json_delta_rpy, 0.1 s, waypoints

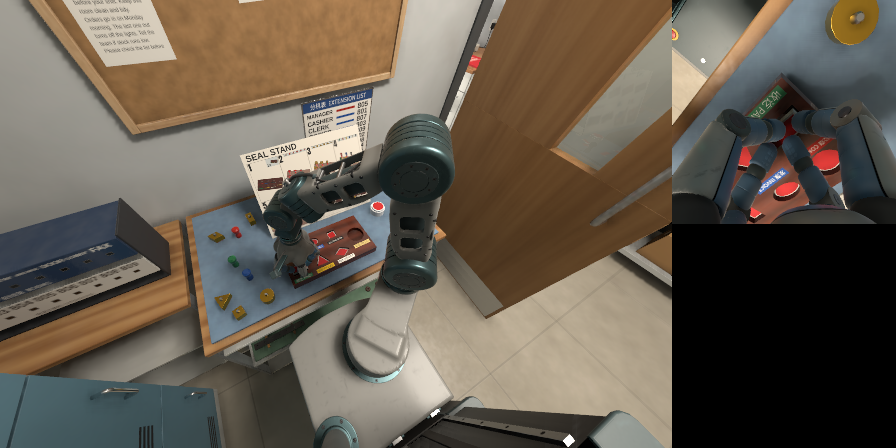R 348 91 66, 1 0 -100, 100 1 1, 4, tips 0 -11 155, 24 0 156, 0 11 155, -24 0 156. Base. Head -26 52. Camera 7 130 694, 55 -27 -79, -44 -90 0

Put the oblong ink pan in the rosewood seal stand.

{"arm": {"position": {"x": -1.3, "y": 0.7, "z": -7.5}, "rotation": {"roll": 0.0, "pitch": 0.0, "yaw": -0.5}, "grip": 0.00, "thumb": {"thumb_x": 0.0, "thumb_y": 8.0, "thumb_z": -4.6}, "index": {"index_x": -13.0, "index_y": 0.0, "index_z": -6.2}, "middle": {"middle_x": 0.0, "middle_y": -13.0, "middle_z": -8.0}, "ring": {"ring_x": 12.9, "ring_y": 0.0, "ring_z": -6.0}}, "head": {"pan": 0.6, "tilt": -0.2}}
